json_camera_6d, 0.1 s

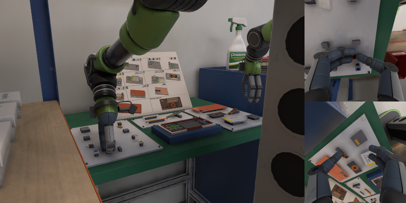R 378 -19 862, 1 97 23, -5 23 -97, 65, tips 0 -42 146, 12 40 147, -12 40 147. L -118 139 601, 2 98 18, 31 16 -94, 3, tips 0 10 129, 12 -7 130, -12 -13 131. Base. Camera 271, -2 -97 -23
{"right": {"position": [0.378, -0.019, 0.862], "rotation": [0.999, -0.003, -0.052, -0.050, 0.231, -0.972], "gripper": 0.065, "thumb": [0.000, -0.042, 0.146], "index": [0.012, 0.040, 0.147], "middle": [-0.012, 0.040, 0.147]}, "left": {"position": [-0.118, 0.139, 0.601], "rotation": [0.951, -0.078, 0.298, 0.307, 0.163, -0.938], "gripper": 0.003, "thumb": [0.000, 0.010, 0.129], "index": [0.012, -0.007, 0.130], "middle": [-0.012, -0.013, 0.131]}, "base": [0.000, 0.000, 0.000]}

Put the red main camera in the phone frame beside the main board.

{"right": {"position": [0.378, -0.019, 0.862], "rotation": [0.999, -0.003, -0.052, -0.049, 0.230, -0.972], "gripper": 0.065, "thumb": [0.000, -0.042, 0.146], "index": [0.012, 0.040, 0.147], "middle": [-0.012, 0.040, 0.146]}, "left": {"position": [-0.118, 0.131, 0.600], "rotation": [0.952, -0.079, 0.297, 0.306, 0.162, -0.938], "gripper": 0.000, "thumb": [0.000, 0.008, 0.128], "index": [0.012, -0.008, 0.130], "middle": [-0.012, -0.010, 0.130]}, "base": [0.000, 0.000, 0.000]}
